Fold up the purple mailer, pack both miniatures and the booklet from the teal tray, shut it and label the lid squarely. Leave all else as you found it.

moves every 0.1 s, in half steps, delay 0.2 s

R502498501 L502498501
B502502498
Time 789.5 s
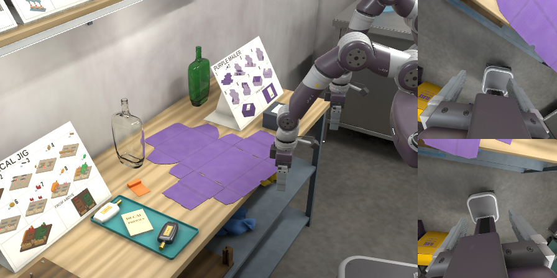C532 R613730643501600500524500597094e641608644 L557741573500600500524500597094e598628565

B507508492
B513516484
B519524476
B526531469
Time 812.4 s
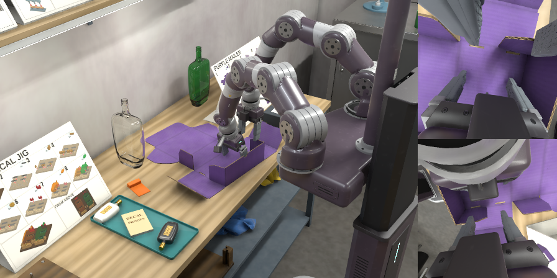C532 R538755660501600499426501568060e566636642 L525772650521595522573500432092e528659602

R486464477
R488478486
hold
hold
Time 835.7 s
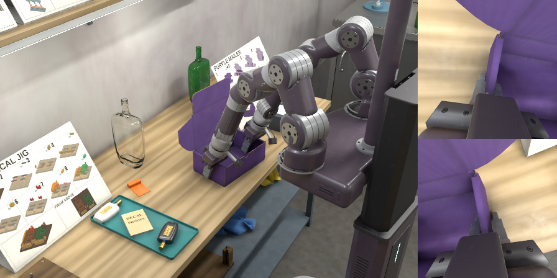C532 R536772662473593523568501573019e581658631 L497770621474593524568500573013e532658577

hold
R497516501506500502497 L496508501503500503508
R497508501
R496502501 L495502503
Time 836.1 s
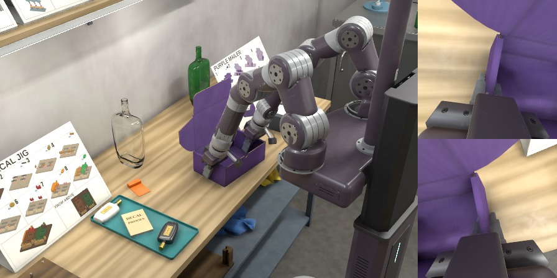C532 R536772662474593524568500573015e581657631 L497770621474593524568500574013e532658577

R493498496 L492500498
R476498478 L477498480
R457500459e488514473 L460500462
R449500450 L453500451502500501500
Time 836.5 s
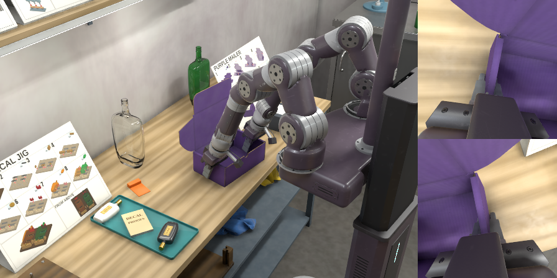C532 R535771661474593525568500573014e581657629 L496770620473593524568500573014e532658575

R448500447 L451500449
R449502448 L453502449
R449500448 L453502451
R450500446 L453500451
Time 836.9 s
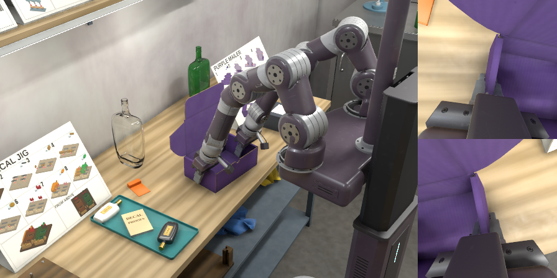C532 R525771651474593525569499573014e575658623 L486770610473593525568500573014e524655571

R453500449 L456500454
R469500467 L473500472
L490502491
hold
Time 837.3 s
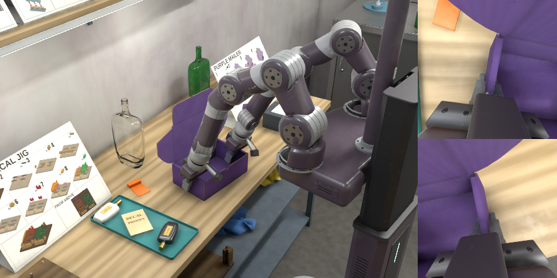C532 R516771640474593526569499573014e570660617 L476770600473593525568500573014e517654567

hold
R496502499501500503521 L501500503502498501521
hold
hold
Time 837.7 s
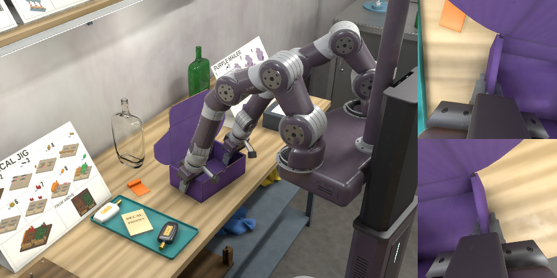C532 R516771640474593525569499573015e569660617 L476770599473593525568500573017e516654567

R499502502
hold
hold
hold
hold
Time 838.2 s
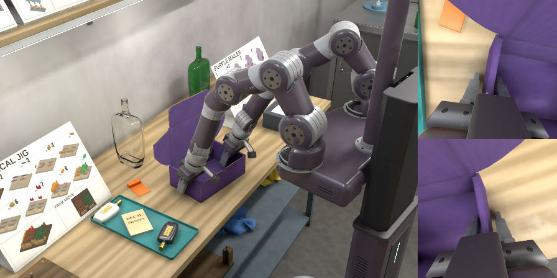C532 R515771640473593525568500573035e570660617 L476770599473593525568499573035e516654567

L498502499
hold
hold
hold
L498500499499500502500
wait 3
R499500502
R499472502502500494500 L499472502497500501500
R497438501502498486500 L499438502492500498500
R501412503498500479500 L500414500485500489500
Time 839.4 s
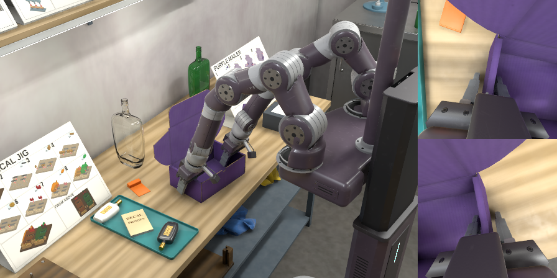C532 R515771640474593525568499573035e569658617 L476769599473593525568500573035e517652567

R509402505491502470500 L497406495476498482500
R531414514484502472500 L488418473478478476500
R555434526483500482503 L478430443483454474500e480440479
R576448537484500491500 L472450409489430469500
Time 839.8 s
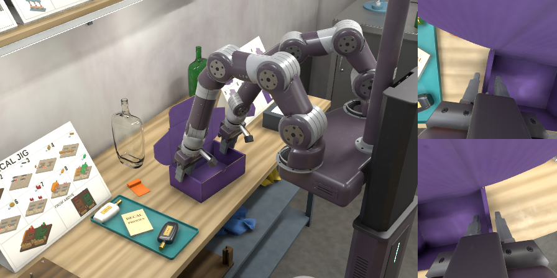C532 R516752641490597522568491573035e565639620 L474754600479596516567503574035e506632576

R594456541485502493500 L476454398499412464500
R593454543487502494500 L463460412507410473500
R593460545487500494500 L447482424502418482512
R592462548485500493500 L439492447500422487500
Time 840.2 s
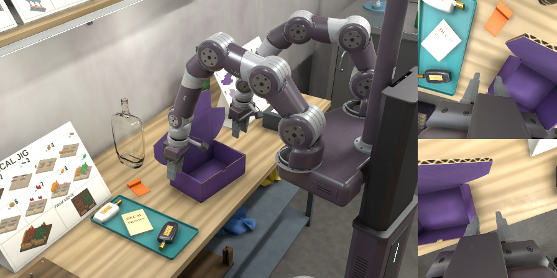C532 R532741648496599511567495574038e576627627 L467744584492600504524498597035e503628563

R590464546485502493503 L438496470501422496523
R564474529 L438498484502422501500
R530488512497500497500 L434500489503422503511
L429502492503422503500
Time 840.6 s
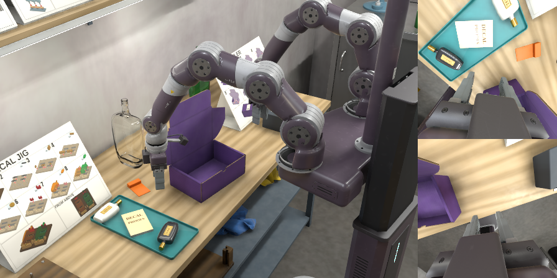C532 R550733658499600501568500574041e587620633 L453743574498600503466497594058e496633557

L428502494503422503511
L430502494501422503500
L432500495501426503500
L455498496503450503500
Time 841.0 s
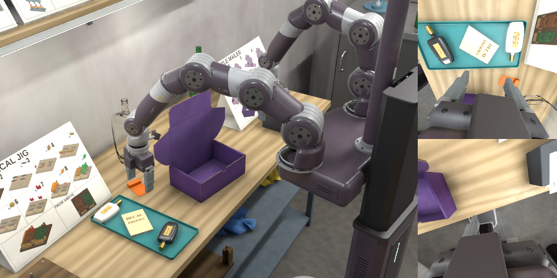C532 R552733658500600500568500574041e587620634 L438744573496600503419495559080e490642556

L484498497501480503500
hold
hold
hold
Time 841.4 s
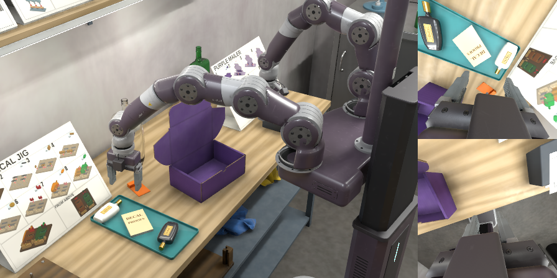C532 R552733658500600500568500574041e587620633 L430744572495600502405494532080e488647555

hold
hold
R504498499 L505496497
hold
L504496499
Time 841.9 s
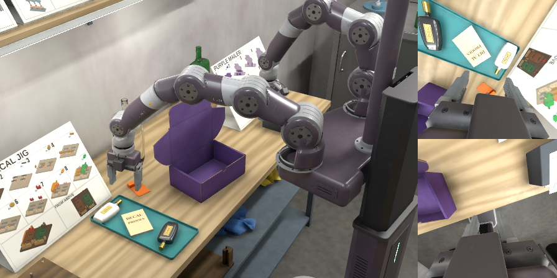C532 R552733658500600500568500574041e587620633 L430744572494600502405494532080e488646555

R504500501
hold
B500501500
B503509500
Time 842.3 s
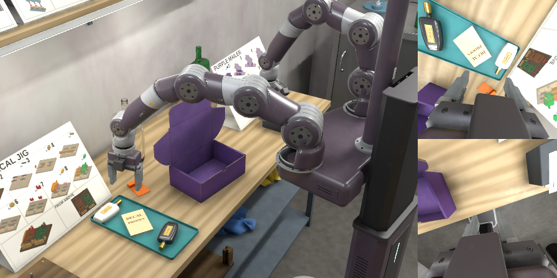C532 R552733659500600500568500574041e587620634 L430744572494600502406494532080e488646555

B507523499
B510536499
B511540499
B510534499
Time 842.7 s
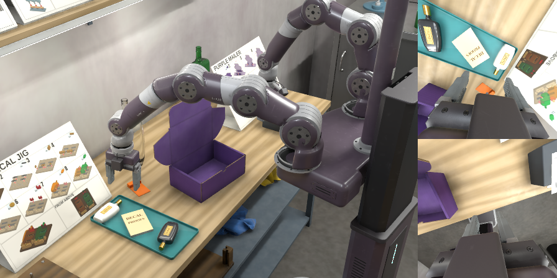C532 R548733656500600500568500574041e579620629 L426743570494600502406493532080e480647551

B506521499
hold
hold
L510492503
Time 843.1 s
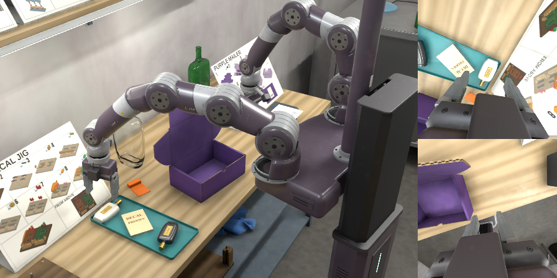C532 R534733648501600501568499573041e571620623 L412745561495600502406494532080e472645546

R497498497
hold
hold
hold
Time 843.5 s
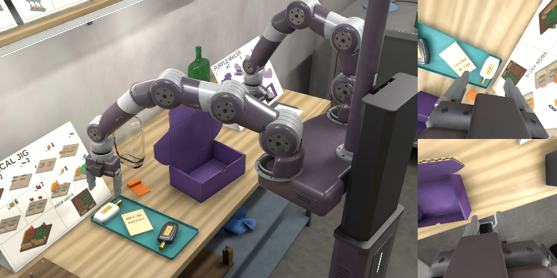C532 R536733649500600500568500573041e571620624 L414743563494600502406494533080e472646546

hold
hold
hold
L499530508500510500497
